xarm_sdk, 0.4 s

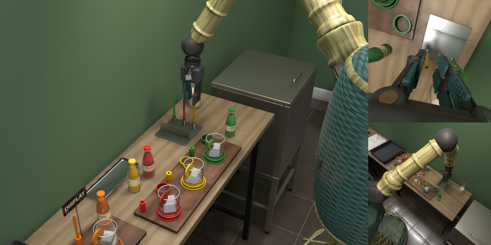R 572 -616 1008, 0 0 -100, 91 -42 0, 26. Base. Camera 463 911 1946, 8 -82 -57, -100 -9 0
arm.set_servo_cartesian([571.8, -616.3, 1007.9, 179.9, -0.1, 65.3])
arm.set_gripper_position(197)
base.move(0.0, 0.0, 0.0)

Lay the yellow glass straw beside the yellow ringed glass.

arm.set_servo_cartesian([570.6, -613.7, 999.4, 179.6, 0.0, 65.3])
base.move(0.1, 0.0, 0.0)
